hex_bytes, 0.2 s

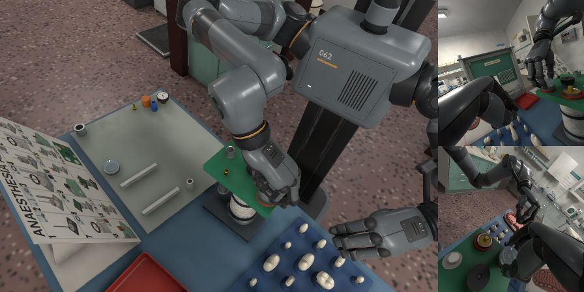R 138 481 288, 0 100 1, 80 1 -60, 34, tips 16 22 123, 26 73 124, 6 73 124, -13 40 63. L 260 487 202, -55 82 15, 77 44 46, 0, tips 15 -38 123, 24 -49 124, 6 -50 124, -13 -51 121. Base. Camera 723, 6 77 63, 100 -7 0

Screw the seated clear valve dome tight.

80180A80080E808C9BCB7800800800800800800800800800800800800800800800800800800FFF800800800800800800800800800800800800800800800
